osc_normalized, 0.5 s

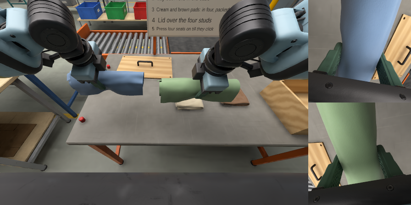R 470 -152 205, 33 -1 -94, -94 2 -33, 57. L 514 191 204, 35 0 -94, 94 -1 35, 56. Base. Head 0 53. Camera 197 0 479, 60 0 -80, 0 -100 0

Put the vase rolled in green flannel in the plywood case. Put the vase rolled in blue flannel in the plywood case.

[0.088, -0.140, 0.183, 0.001, 0.001, 0.007, 0.08, -0.005, -0.047, 0.210, 0.000, 0.000, 0.000, 0.08, 0.000, 0.000, 0.000, 0.000, 0.000]
